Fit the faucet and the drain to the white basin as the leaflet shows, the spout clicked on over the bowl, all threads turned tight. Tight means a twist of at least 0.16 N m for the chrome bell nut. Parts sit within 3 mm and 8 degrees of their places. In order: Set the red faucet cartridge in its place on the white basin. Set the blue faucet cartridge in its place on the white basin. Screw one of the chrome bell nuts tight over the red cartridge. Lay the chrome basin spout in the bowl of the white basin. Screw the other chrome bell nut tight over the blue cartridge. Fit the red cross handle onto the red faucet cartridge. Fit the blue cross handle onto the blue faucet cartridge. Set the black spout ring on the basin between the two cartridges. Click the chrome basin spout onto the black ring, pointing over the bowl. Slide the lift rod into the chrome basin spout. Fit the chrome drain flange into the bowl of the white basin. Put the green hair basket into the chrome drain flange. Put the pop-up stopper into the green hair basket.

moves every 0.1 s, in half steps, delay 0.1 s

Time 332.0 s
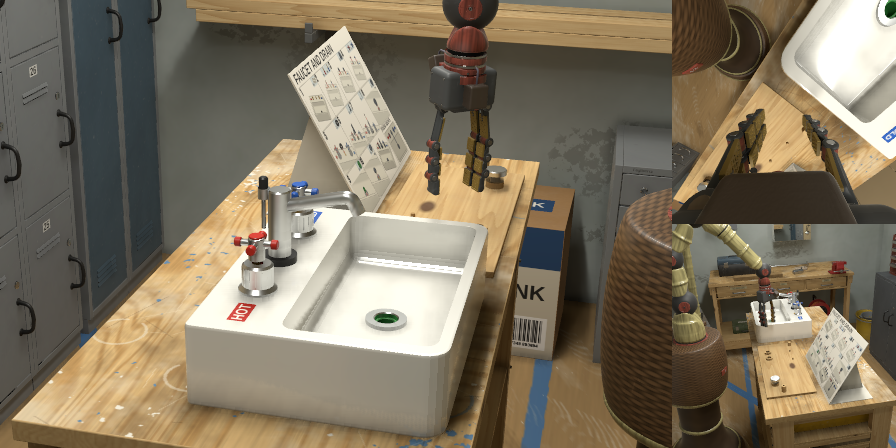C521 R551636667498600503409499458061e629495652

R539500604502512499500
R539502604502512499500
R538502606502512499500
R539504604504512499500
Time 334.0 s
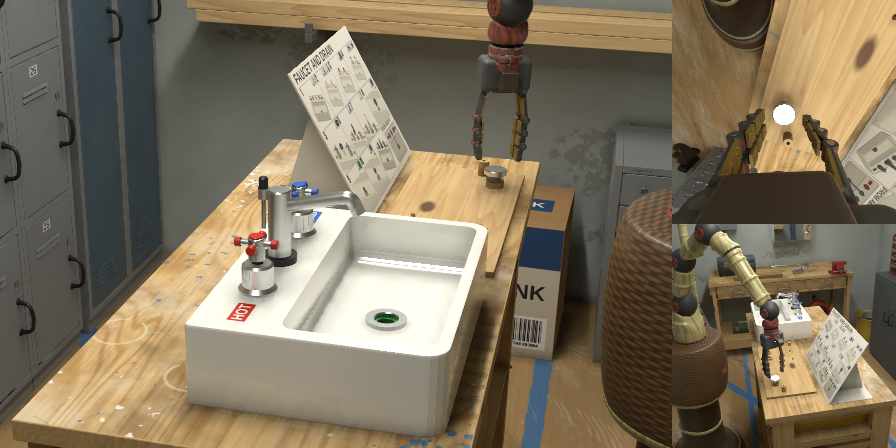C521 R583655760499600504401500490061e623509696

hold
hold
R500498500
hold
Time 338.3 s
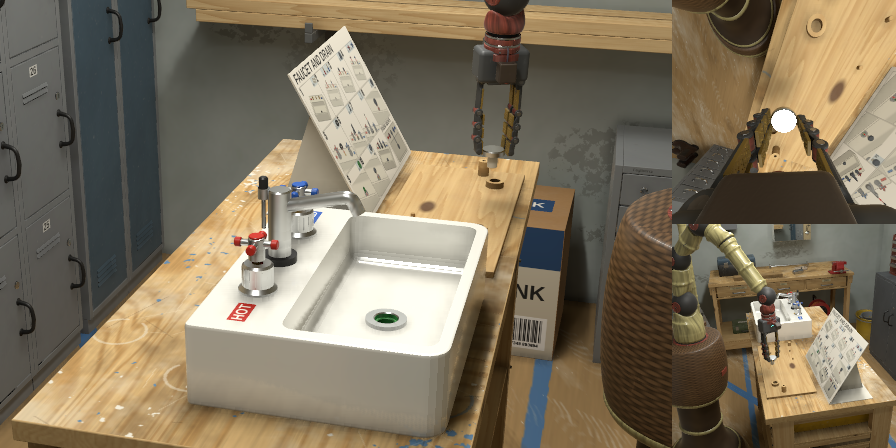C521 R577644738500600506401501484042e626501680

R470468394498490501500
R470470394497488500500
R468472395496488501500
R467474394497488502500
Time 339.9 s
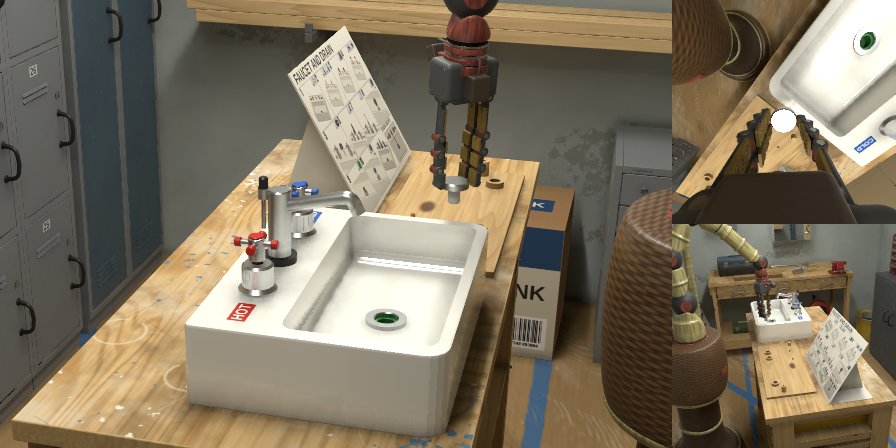C521 R548629648498600505412501453042e632493647

R460500394497488500500
R458506395498488501500
R455510395498488501500
R453518399497488502500
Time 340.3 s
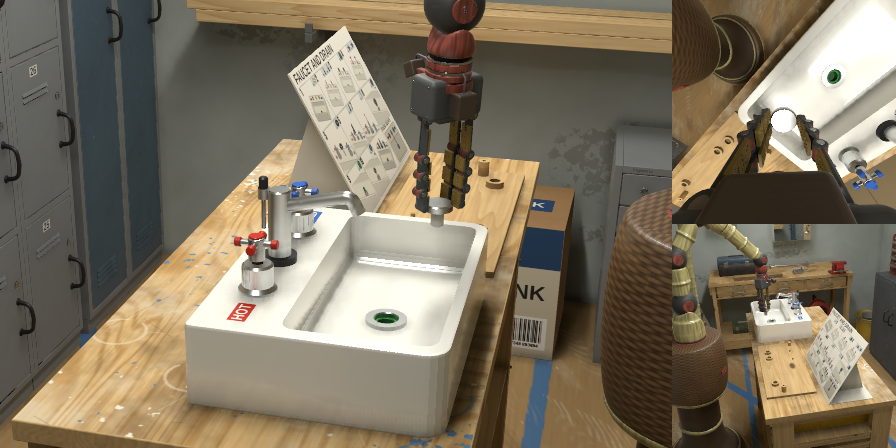C521 R539630626498600505416501445042e623495641

R451524402496488501500
R451538410496490501500
R450548422498492501500
R456556445498494501500
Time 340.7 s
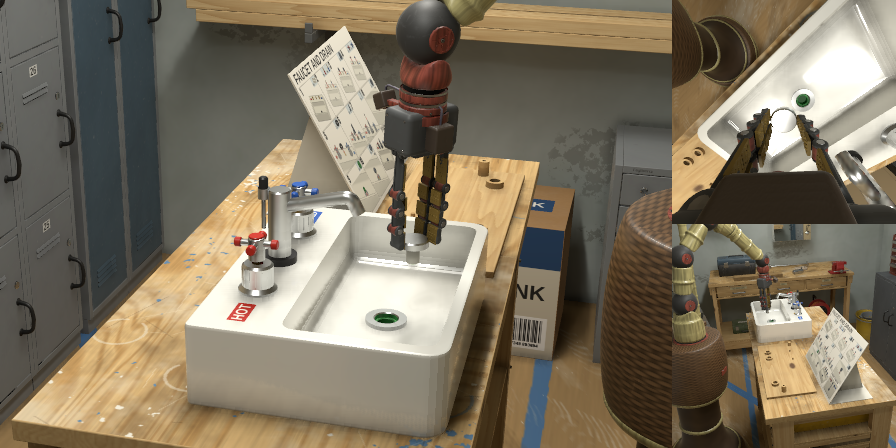C521 R529637606498600504421501439042e611501632

R465556468498494501500
R476544487
R487528499
R496512501
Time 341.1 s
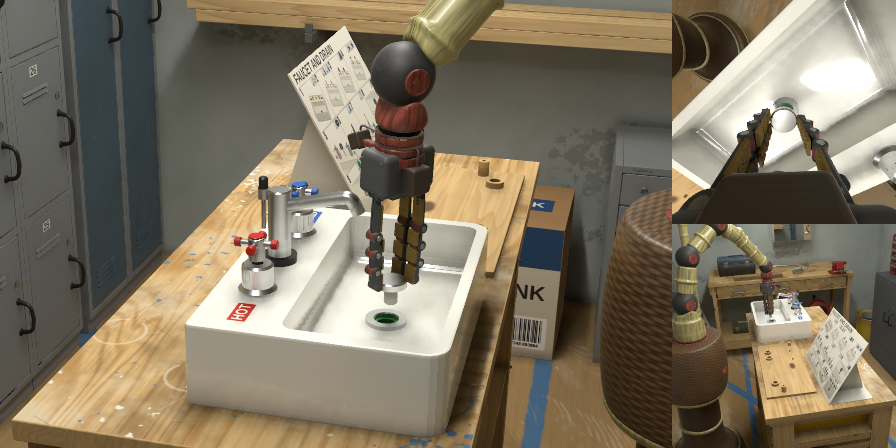C521 R521647600498600504423501436042e599509626

Re485500493
hold
hold
hold
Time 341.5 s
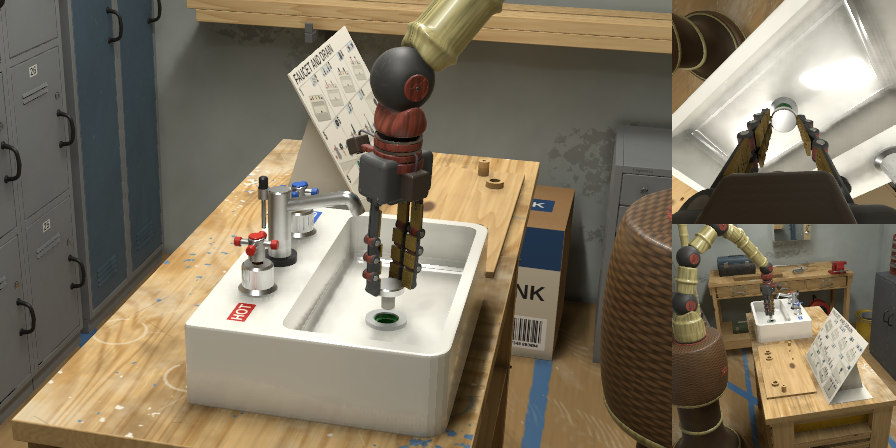C521 R521649600497600504423500436042e598509625

R501502502
R502506503500500503500
R502508503
R503506500
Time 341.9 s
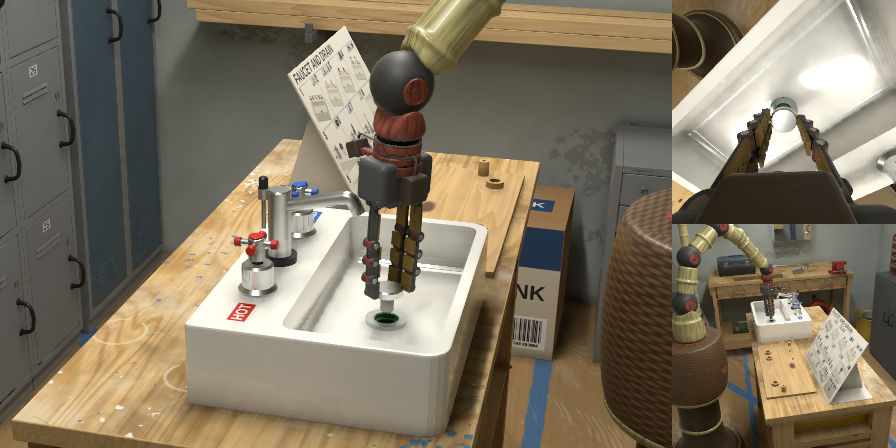C521 R521650600497600503423500436042e597510625

R503508500
R503508500
R503508500
R503506500
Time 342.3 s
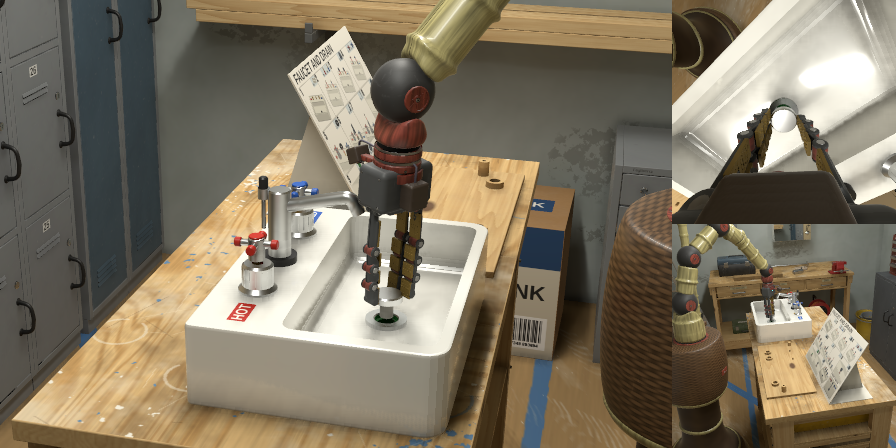C521 R521652600496600503423499436042e596511625

R503508500
R503508500
R503508500
R503508500
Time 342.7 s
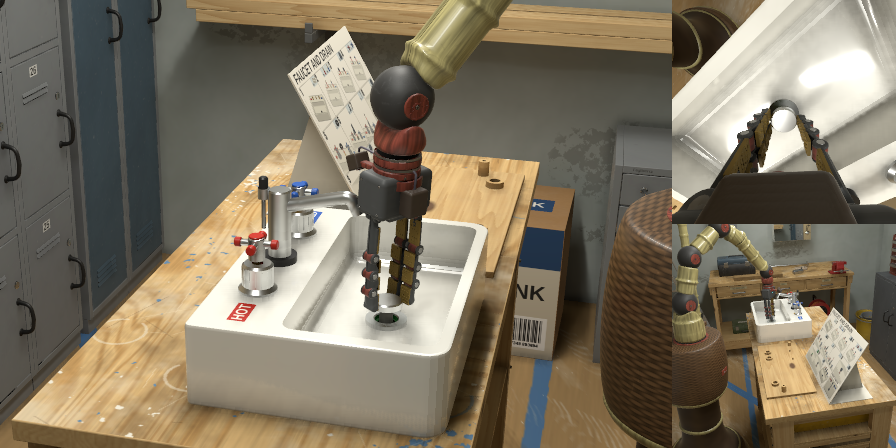C521 R521655600496600503423499436042e595512625

R503508500
R503508500
R503508500
R503508500
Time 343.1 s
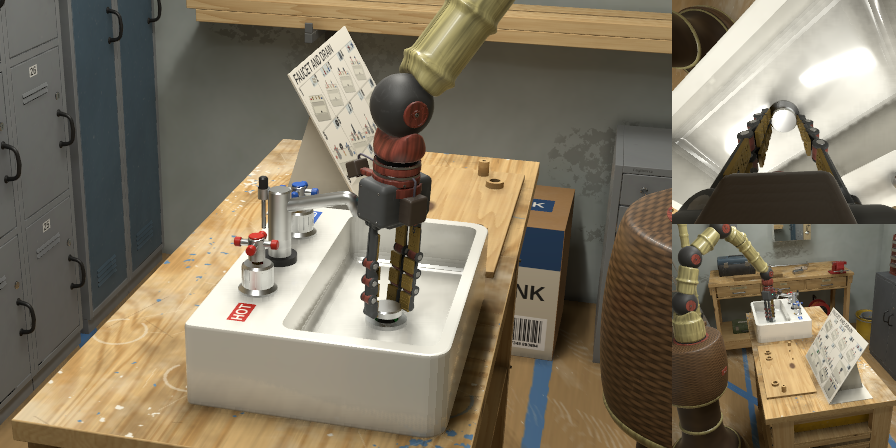C521 R521657600496600503423499436042e594513624

R503508500
R503506500
hold
hold
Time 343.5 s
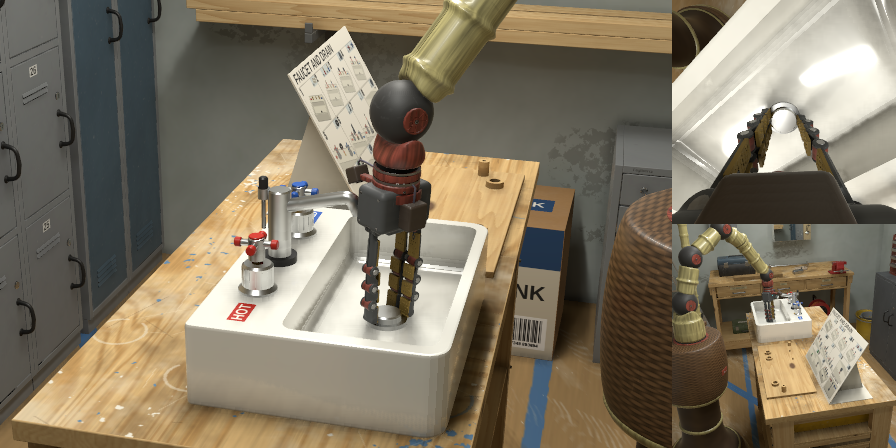C521 R521659600496600504423499436042e593514624

R503500500500500500518
hold
hold
hold
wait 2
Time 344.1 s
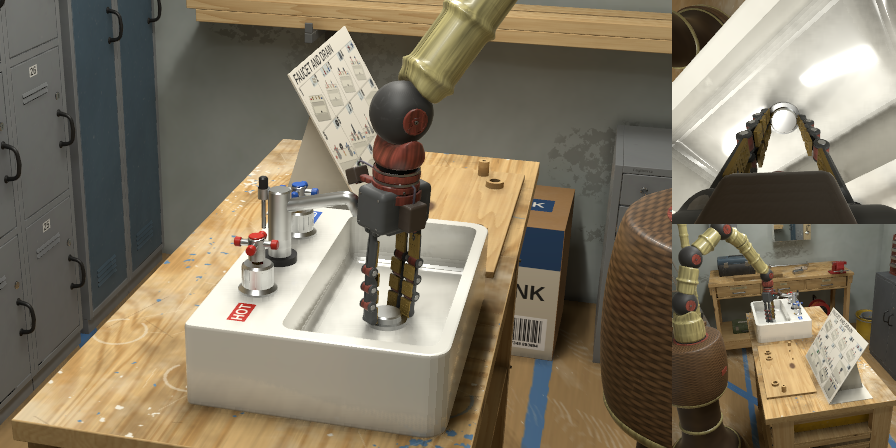C521 R521660600497600504423500436047e592515624

hold
hold
R504492499
R509480499
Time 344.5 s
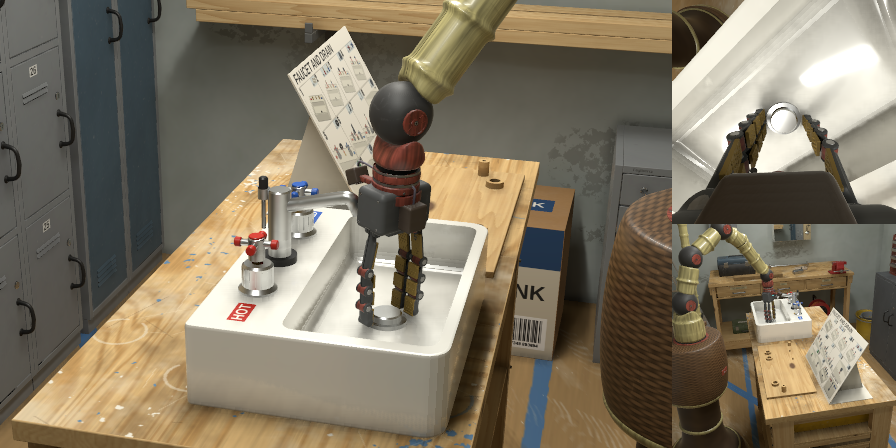C521 R521660601497600504423500437060e593515624

R513460498
R522434497
R532412497
R541400496
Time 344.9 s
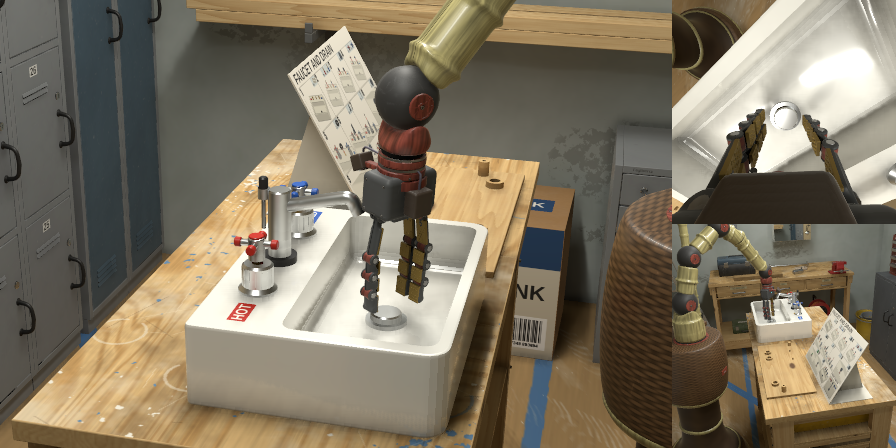C521 R523653600496600503423499436060e598510625

R547396497
R549398497
R548404498
R543418499
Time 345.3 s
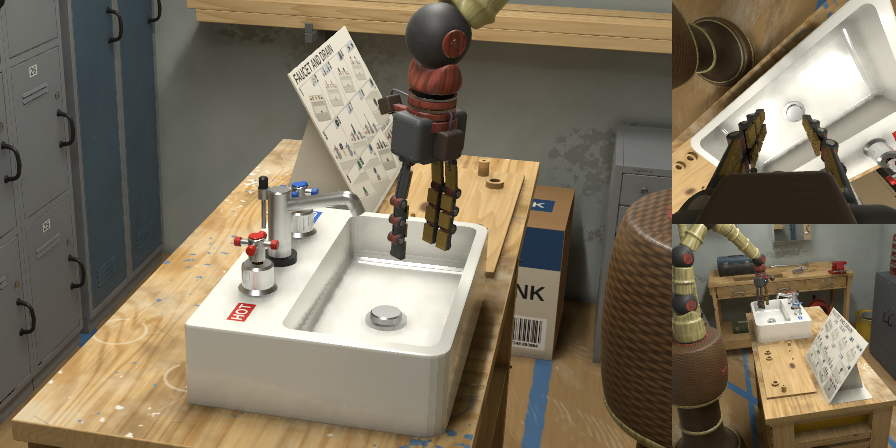C521 R532632599496600503423499436060e614500630

R538436498
R528454498
R518470497
R509486499
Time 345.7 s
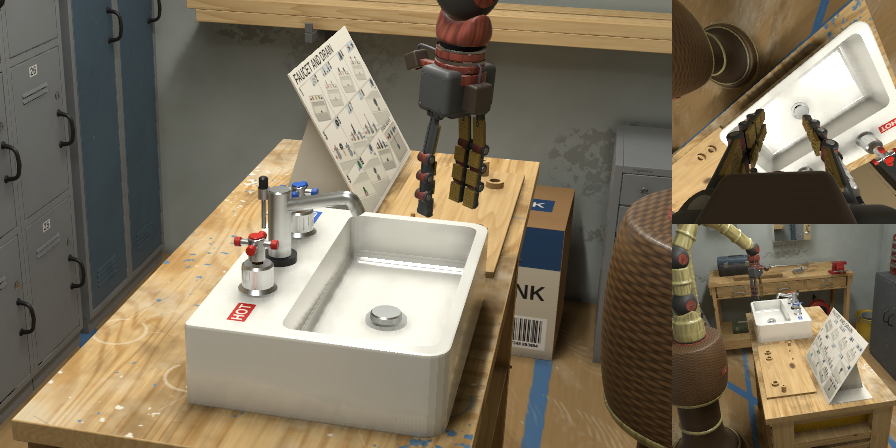C521 R539618599496600503423499436060e625494633

R504494499
R503496500
hold
hold
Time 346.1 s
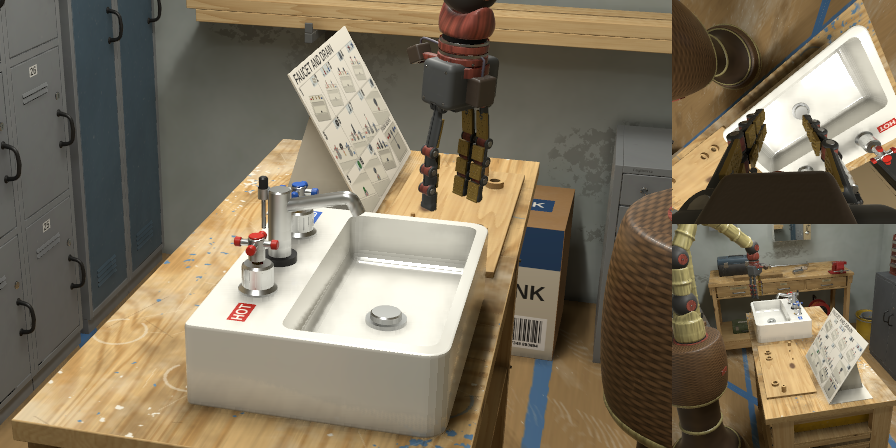C521 R540617599497600504423500436060e626494634

hold
R504496502
hold
R506496501
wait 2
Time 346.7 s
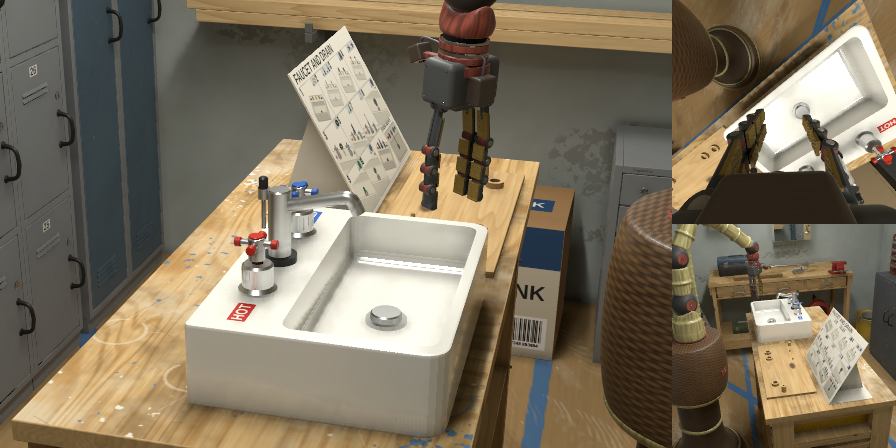C521 R540616599497600503423500436060e626494634

hold
hold
hold
hold
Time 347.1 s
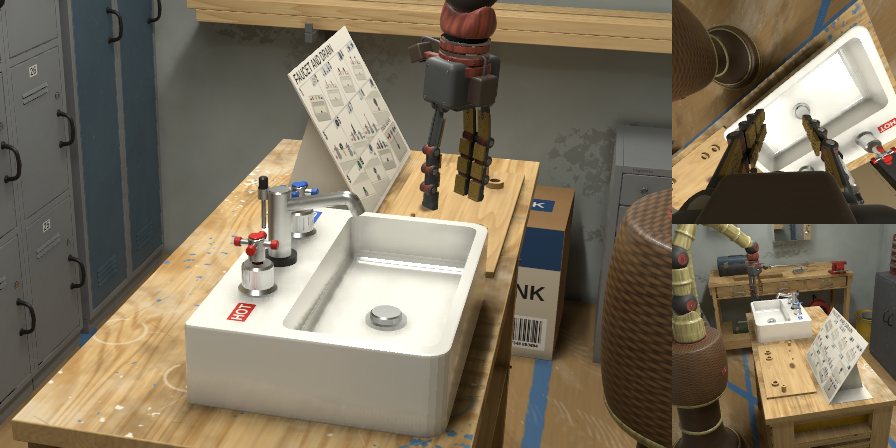C521 R541616599497600504423500436060e626494634

hold
hold
hold
hold
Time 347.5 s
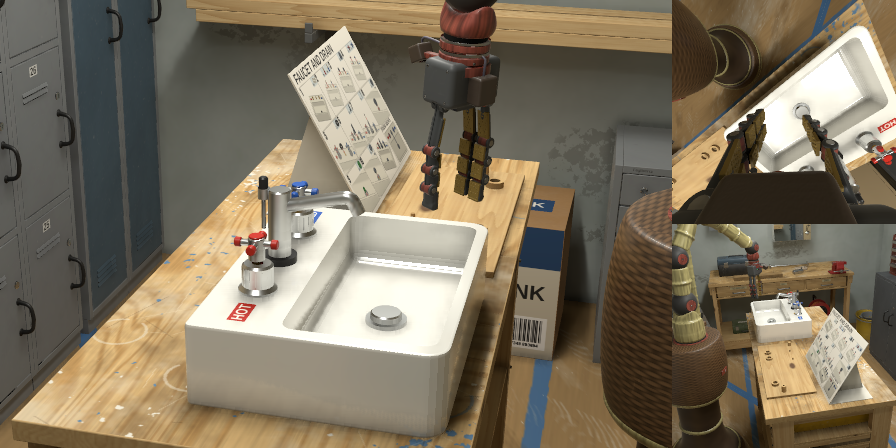C521 R541616599497600504423500436060e626494634

done
